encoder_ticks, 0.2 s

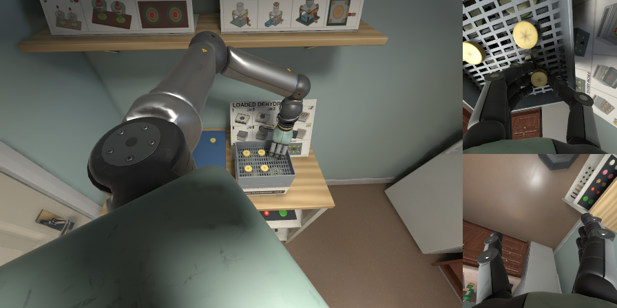R joints -36 139 49 110 -76 35 58, 490 -273 459, 0 0 -100, 0 100 0, 126, tips 0 -75 145, 23 74 147, 0 74 147, -23 74 147. L joints 93 54 -114 91 -68 1 -14, 534 377 166, 0 0 -100, 76 64 0, 27, tips 0 22 145, 23 -18 146, 0 -22 147, -23 -19 146. Torso joints 926. Base. Head 58 52. Camera 96 64 785, 32 52 -79, 85 -53 0
1641,3625,2602,3298,1179,2449,2712,126,0,-75,145,23,74,147,0,74,147,-23,74,147,3110,2667,748,3080,1273,2064,1892,27,0,22,145,23,-18,146,0,-22,147,-23,-19,146,926,0,0,2048,2705,2641

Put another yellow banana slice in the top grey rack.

1640,3625,2602,3298,1179,2449,2711,126,0,-75,145,23,74,147,0,74,147,-23,74,147,3107,2668,748,3077,1277,2066,1889,28,0,23,145,23,-19,146,0,-23,147,-23,-19,146,926,0,0,2048,2705,2641
